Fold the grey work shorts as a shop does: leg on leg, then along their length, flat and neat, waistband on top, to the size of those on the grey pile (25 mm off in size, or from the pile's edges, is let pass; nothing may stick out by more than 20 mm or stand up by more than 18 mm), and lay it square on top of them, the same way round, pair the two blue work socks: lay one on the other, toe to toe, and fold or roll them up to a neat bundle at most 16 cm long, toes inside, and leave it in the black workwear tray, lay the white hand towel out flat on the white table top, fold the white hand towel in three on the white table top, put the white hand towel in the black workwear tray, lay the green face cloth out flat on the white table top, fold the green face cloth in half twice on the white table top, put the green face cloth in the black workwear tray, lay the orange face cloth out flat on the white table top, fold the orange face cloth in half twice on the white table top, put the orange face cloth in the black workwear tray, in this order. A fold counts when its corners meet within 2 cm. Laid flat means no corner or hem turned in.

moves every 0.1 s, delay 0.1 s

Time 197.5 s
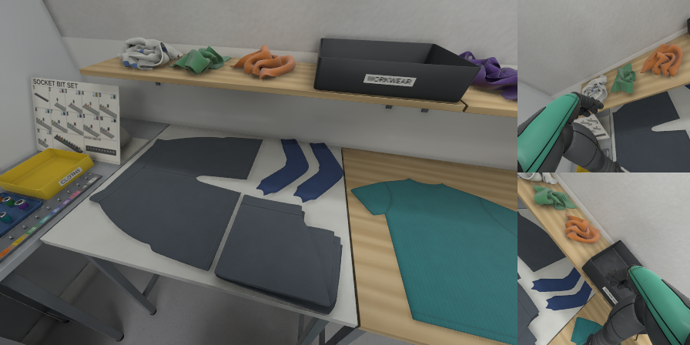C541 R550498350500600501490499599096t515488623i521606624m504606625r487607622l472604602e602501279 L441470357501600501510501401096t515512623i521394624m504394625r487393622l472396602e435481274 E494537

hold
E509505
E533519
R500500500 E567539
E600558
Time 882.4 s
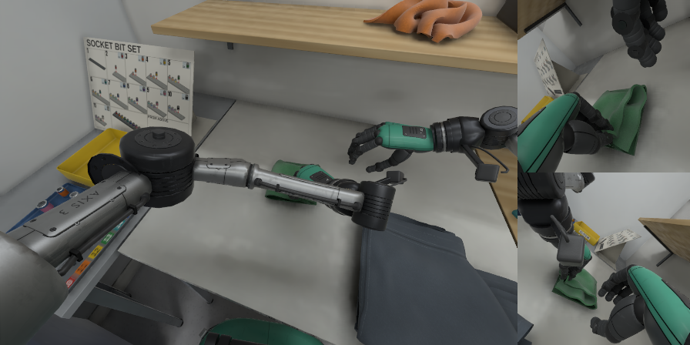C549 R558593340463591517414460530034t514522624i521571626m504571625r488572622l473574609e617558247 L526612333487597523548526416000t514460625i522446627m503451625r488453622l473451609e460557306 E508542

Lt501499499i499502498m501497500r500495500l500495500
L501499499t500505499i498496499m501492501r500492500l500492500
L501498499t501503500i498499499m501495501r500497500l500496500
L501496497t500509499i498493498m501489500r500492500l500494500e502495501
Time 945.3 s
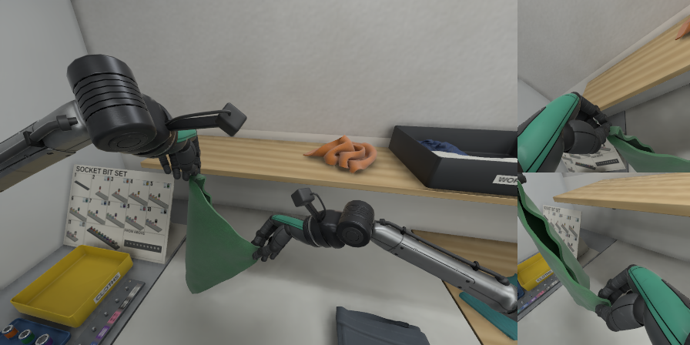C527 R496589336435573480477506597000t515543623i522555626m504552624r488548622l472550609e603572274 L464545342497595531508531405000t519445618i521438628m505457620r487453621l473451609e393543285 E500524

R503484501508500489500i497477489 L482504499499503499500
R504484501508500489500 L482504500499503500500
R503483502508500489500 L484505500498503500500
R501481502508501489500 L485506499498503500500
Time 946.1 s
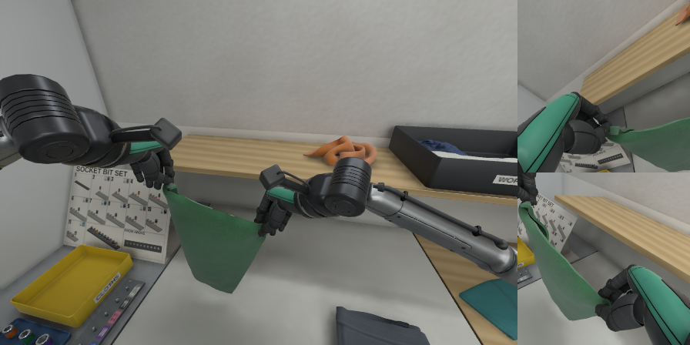C527 R499575339462593500478491597000t516543623i523554626m504552624r488548622l472550609e599563283 L450550342500596527499527404000t519445618i521438628m505457620r487453621l473451609e381546270 E500524

R498480502508502489500 L488508499499503500500
R496480502507503489500 L490509499499503500500
R495480502507503489500m501490495 L491509499499503500500
R494480503508503489500 L491509499499503500500
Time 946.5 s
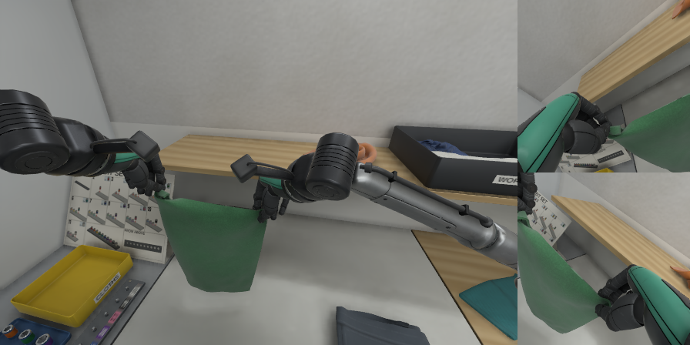C527 R498566340478597512480483596000t516543623i523554626m504552625r488548622l472550609e593557290 L445554341501597526494526404000t519445618i521438628m505457620r487453621l473451609e376546263 E500524

R494479502508503488500 L491509499499503500500
R495481501507502489500t504533481 L492508499499503500500
R497488501504501494500 L494504499499502500500
L498501500
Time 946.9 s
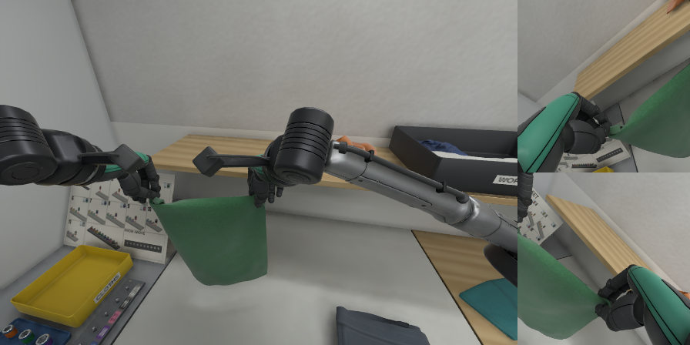C527 R497558341494597523480476595000t516543623i523554626m505553625r488548622l472550609e585549296 L442558341502597524490525404000t519445618i521438628m505457620r487453621l473451609e374546257 E500524

hold
R501500500500500500500 L501500500
hold
B500500495
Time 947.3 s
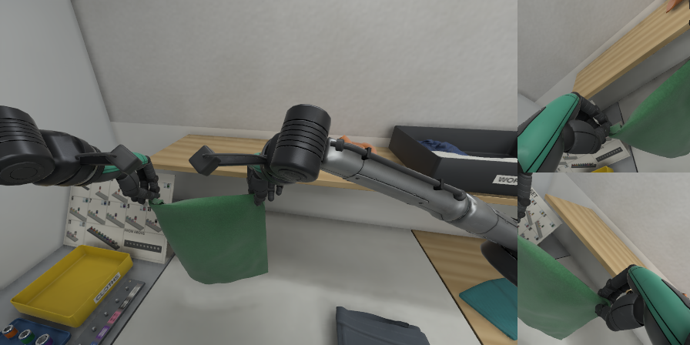C527 R497558341495597523480476595000t516543623i523555626m505553625r488548622l472550609e584549297 L441558341502597524490524403000t519445618i521438628m505457620r487453621l473451609e373545256 E500524

B500500481
B499500464
B499500451
B500500446
